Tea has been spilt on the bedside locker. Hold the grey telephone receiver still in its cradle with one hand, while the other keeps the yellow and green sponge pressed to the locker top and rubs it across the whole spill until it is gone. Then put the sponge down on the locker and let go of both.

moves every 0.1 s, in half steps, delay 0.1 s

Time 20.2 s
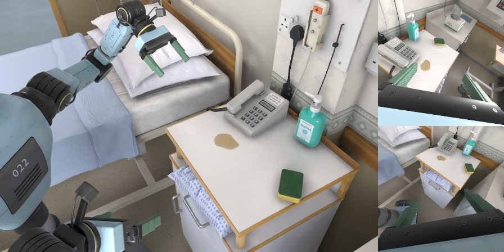C544 R462643329539564566592470476110e407661252 L479634451560560447439490421110e400657497

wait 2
L502498497498502499500
L503496492496504499500
L505494486494504498500
L509490482490506497500e510506497
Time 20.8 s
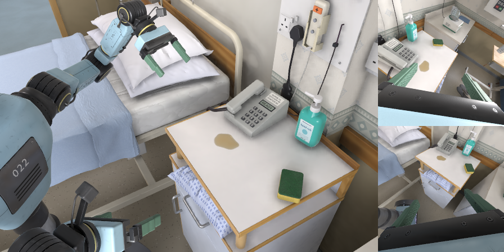C544 R462643329539564566592470476110e407661252 L480633450559558444438489423110e401657497

L511488476486510495500e518508493
L513484473485512493500e518508493
L513480470482512494500e519506495
L514474465479512494500e523506493
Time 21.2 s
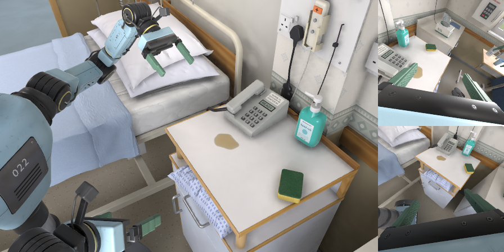C544 R462643329539564566592470476110e407661252 L483630444556548433431483430110e405658496

L516470462478514493500e526506492
L519464459475516493500e529506492
L519460459470516493500e530506490
L519454459469514491500e531506489
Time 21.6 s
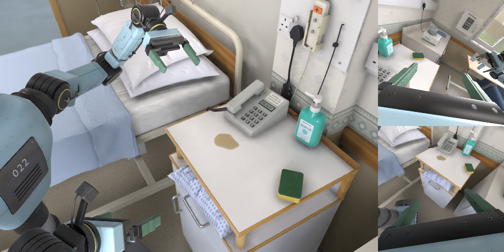C544 R462643329539564566592470476110e407661252 L486623436550534420423475441110e409659494

L519450459469514491500e534504488
L520446460468516493500e537500488
L523442463465514493500e538498486
L524436465465512493500e539496485
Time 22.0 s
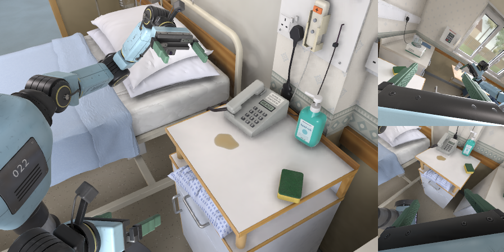C544 R462643329539564566592470476110e407661252 L492610426541507409415466460110e419659491

L526434469464510495500
L531432473464508498500
L533432477464508498500
L536432482464506501500e541484483
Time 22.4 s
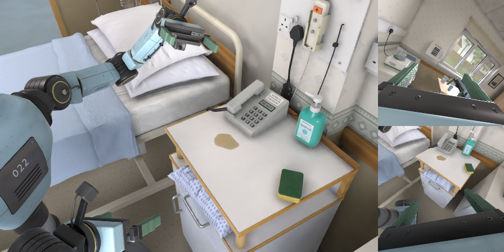C544 R462643329539564566592470476110e407661252 L497597420534484407412460474110e426657489

L541432486463502502500e535478487
L547434491463498502500e533476487
L556438495463494502500e535478484
L567446501462490504500e539480479
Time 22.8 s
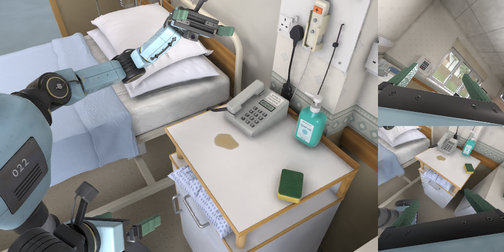C544 R462643329539564566592470476110e407661252 L507582417534460415412454487110e434652485

L580456503462486507500e541486473
L594470502466478509500e540486470
L609492495469470514500e540488468
L619516485479466521500e541488463
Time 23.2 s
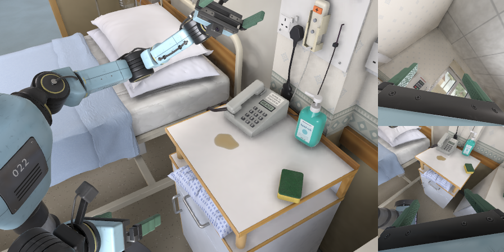C544 R462643329539564566592470476110e407661252 L526573416547441434417446489110e443648480

L623542471491464528500e546484457
L617562456503466532500e545480454
L605578442517470538500e540480455
L591588434527474541500
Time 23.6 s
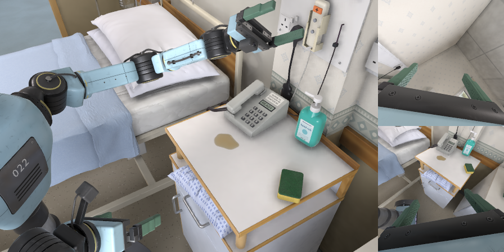C544 R462643329539564566592470476110e407661252 L552583409573452451435429472110e453644471

L579606422540478543500e537462455
L557604425547484541500e530466457
L537598432551490539500e523462463
L519590442555496534500e521454466
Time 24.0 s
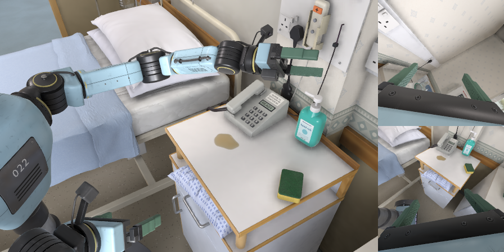C544 R463643329539564566592470476110e407661252 L567605393588492454463428442110e461637461

L507582455556500532500
L497570468555504530500
L487560480552508527500e507452478
L483546492549510525500e506448479
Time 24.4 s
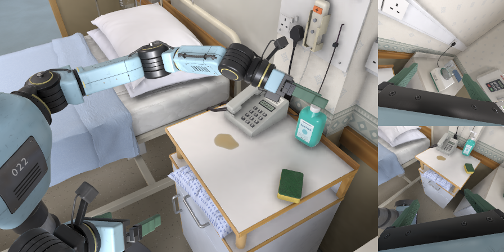C544 R462643329539564566592470476110e407661252 L567622384585531458476452416110e465627454

L480534503546510522500e501450483
L477524507541510522500e499454484
L476522512538510519500e498464486
L477514513531510516500e500466487
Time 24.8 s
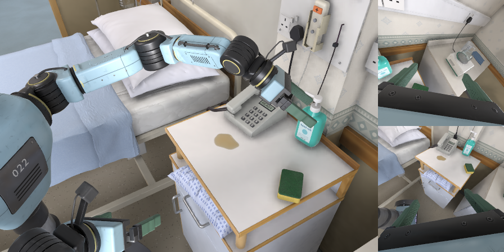C544 R462643329539564566592470476110e407661252 L563629385575558468475479405110e465617450

L479510514526510515500e497472490
L481504515523508513500e496472492
L483502512518506509500e498478493
L487502510514506508500e495482496
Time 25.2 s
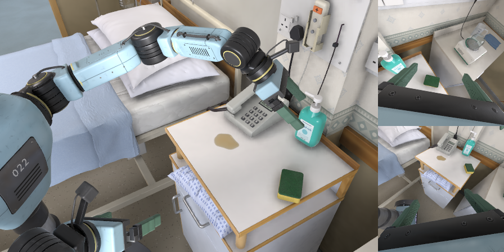C544 R462643329539564566592470476110e407661252 L558631389566571476470497405110e464609448

L491502508508504506500
L495500506505502504500
hold
hold
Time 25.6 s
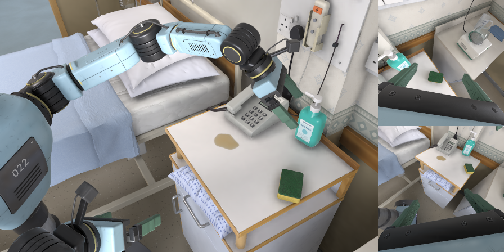C544 R462643329539564566592470476110e407661252 L556631390563574478467500405110e464607447

R513496523506504502500
R529490547513508503494
R547484574520512503500
R558482589526514502495
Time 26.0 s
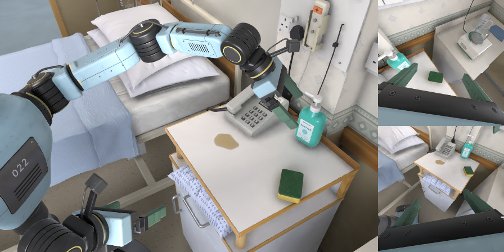C544 R469641338541559570591474468104e413662259 L556631390563574478468500405110e464607447

R562480600528516503500
R564478604529518505496
R567476604530518503500
R566476601530518503496e535512592
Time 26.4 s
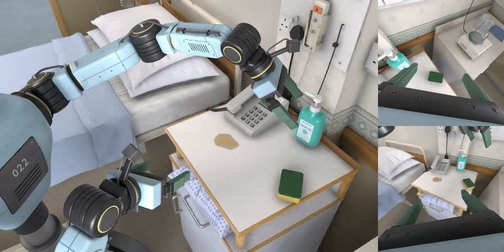C544 R481637358547546575588484454096e421663271 L556631390563574478468500405110e464607447

R562478597528518503500e530510593
R556482588526516502500
R543484566520512500500
R528490542514508501500
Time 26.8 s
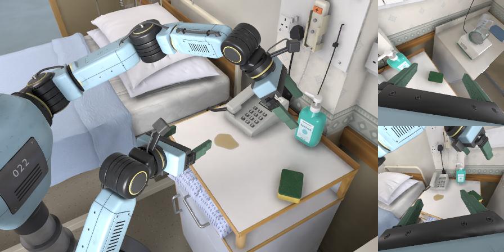C544 R495632380556532577581498442092e428664294 L557631391563574478468500405110e464608447

R514494521
hold
hold
hold
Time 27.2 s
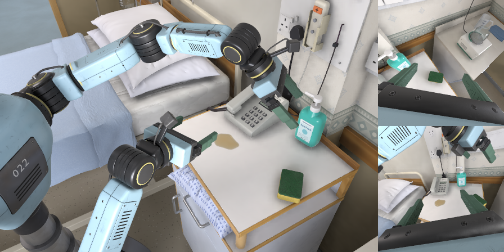C544 R497631382557529577580500440092e429664297 L557631390563574478468500405110e464608447

hold
R500502500
R500506500 L500506500
R500516500e500516503 L500516500e500512500
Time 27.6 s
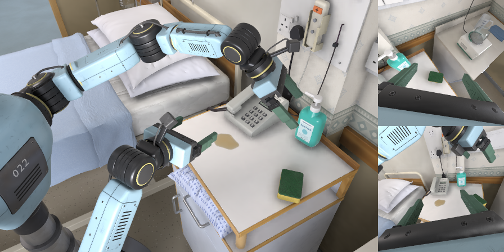C544 R497632382557529577580500440092e428665297 L556631390563574478468500405110e464608447

R500526500e500528503 L500526500e498524499
R502536501e502536501 L500536500e500536500
R503542500e500542500 L500542500e500542500
R500552500e497548498 L500552500e500548503
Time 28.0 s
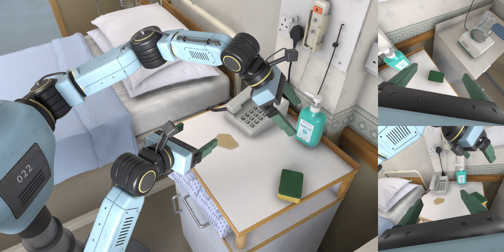C544 R497638382557529577580500440092e428670297 L556638390563574478468500405110e464613447

R500550500e497548498 L500550500e500546503
R500544500e500544500 L500542500e500542500
R500542500e500544500 L500542500e500542500
R500542500e500542500 L500544500e500542500
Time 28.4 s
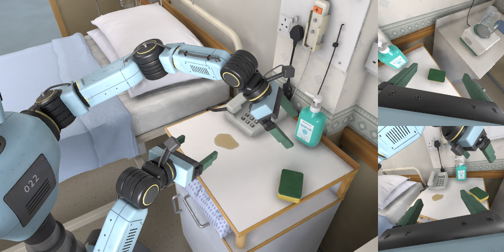C544 R497651382557529577580500440092e428683297 L556650390563574478468500405110e464625448

R500542500e500542500 L500544500e500542500
R500542500e500542500 L500542500e500542500
R500540500e500540500 L500538500e500542500
R500540500e500540500 L500538500e500540500
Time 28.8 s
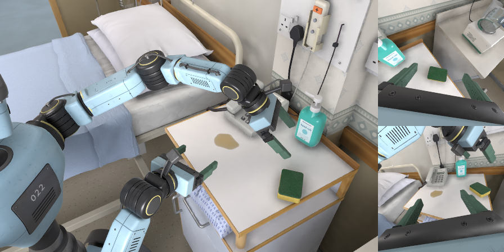C544 R497660382557529577580500440092e428692297 L556659390563574478468500405110e464634448

R500540500e500540500 L500540500e500540500
R500540500e500540500 L500540500e500540500
R500538500e500538500 L500540500e500540500
R500536500e500538500 L500538500e500538500
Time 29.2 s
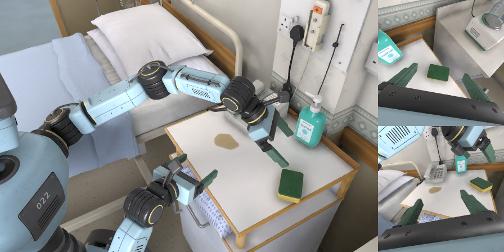C544 R497669382557529577580500440092e428701297 L556668390563574478468500405110e464643448

R500536500e500538500 L500536500e500538500
R500538500e500538500 L500538500e500538500
R500538500e500538500 L500538500e500538500
R500536500e500536500 L500536500e500536500
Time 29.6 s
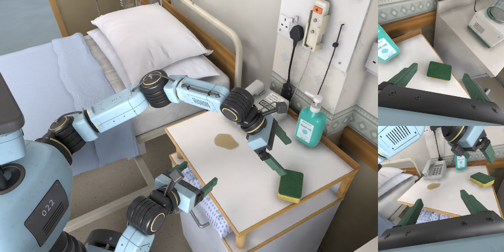C544 R497677382557529577580500440092e428709297 L556677390563574478468500405110e464652448

R500528500e503532500 L502528501e500532497
R500518500e504522501 L500518500e498524496
R500508500 Le500512497
hold
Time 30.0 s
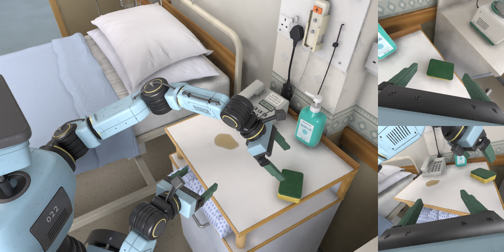C544 R497681382557529577580500440092e428714297 L557681390563574478468500405110e464657447

hold
L500502500
hold
L500504500
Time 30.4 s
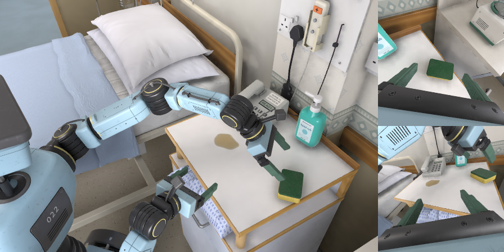C544 R497681382557529577580500440092e429714297 L556681390563574478468500405110e464657447

L505520496
L512540491
L517556488500498500500
L521562486
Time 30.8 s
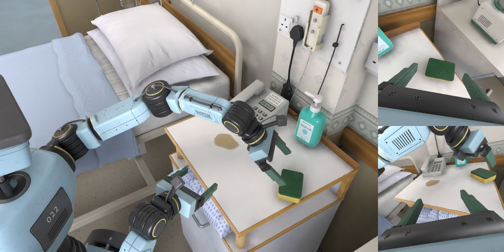C544 R497681382557529577580500440092e429714297 L558687389563574478468500405110e464659447

L521558489
L522550491
L518540493
L515532494
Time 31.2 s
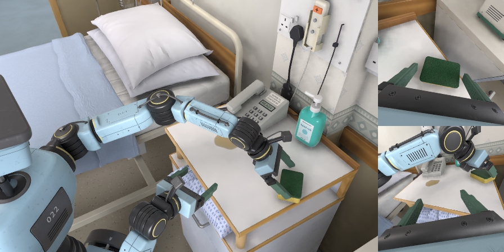C544 R497681382557529577580500440092e429714297 L563699387563574479468500405110e467665443

L508518499
hold
hold
L500500500500500500464
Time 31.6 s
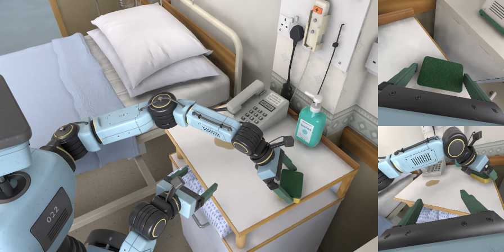C544 R497681382557529577580500440092e429714297 L564702386563574478468500405110e468667441

hold
hold
hold
hold
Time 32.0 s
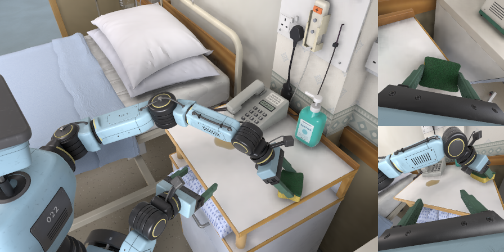C544 R497681382557529577580500440092e429714297 L564701386564574478468500405076e468667441

hold
hold
hold
L500480500
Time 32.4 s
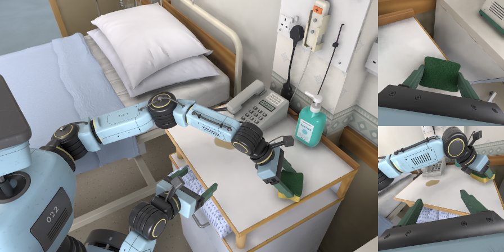C544 R497681382557529577580500440092e429714297 L564702386564574478468500405075e468667441

L496458502e497474498
L480452513500506500500
L460464530501510498500
L437482553500516500500
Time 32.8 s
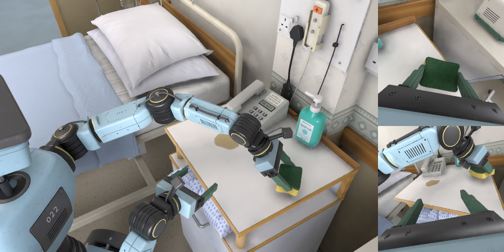C544 R497681382557529577580500440092e428714297 L560693389563574477465500406075e465663447

L420492565500522500500
L411498571500524500500
L409500569502524501500e432514602
L417504563502524501500
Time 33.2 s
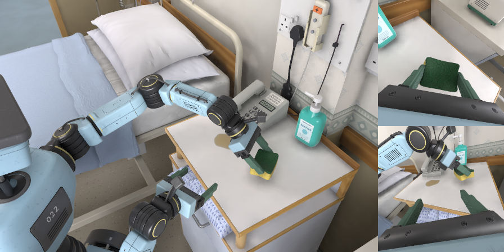C544 R497681382557529577580500440092e428714297 L541692404558574467449501414075e453666471

L429508554500522500500
L451524538500514500500
L473536522
L488540509
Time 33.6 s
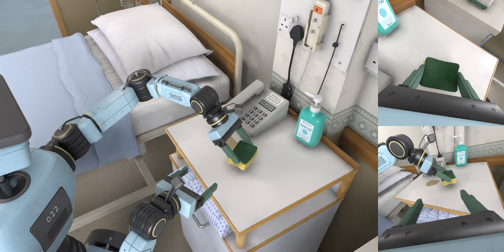C544 R497681382557529577580500440092e428714297 L530697413554574461441501420075e443670482

L498536503499502502535
L500522503
L500508500502500501500
hold
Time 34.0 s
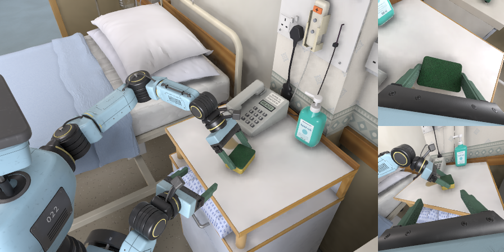C544 R497681382557529577580500440092e428714297 L529702414553575460440500420106e442672483

hold
hold
hold
hold
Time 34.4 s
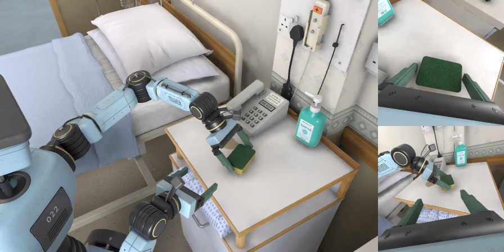C544 R497681382557529577580500440092e428714297 L529702413553575460440501420110e442672483

R503500502 L496476505
R506502505 L491452508
R507502508 L487434510
R510502507 L486428515500500500497
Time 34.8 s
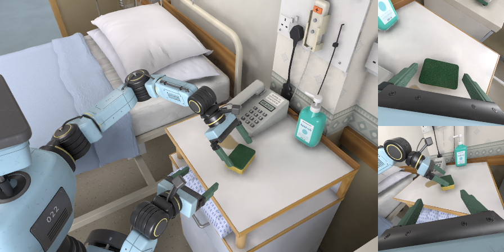C544 R498682383557529577580500440092e429714298 L527693415553575461440501420110e441670483

R513500510 L491438518500496500500e493482502
R514502511 L496454522500490500483e493482502
R514504511 L503458535500478500500
R516504512 L507454550499464502480
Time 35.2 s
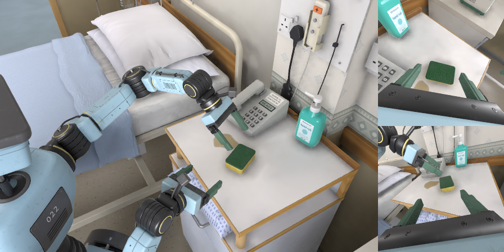C544 R501682385557529577580500440092e430712300 L527681421557575466448501415090e440666484

R519502515500502500500 L507454560499460502500
R521502516 L507458563500460500494
R521504516 L506470552500468500500
R522504517 L505482539500476500500
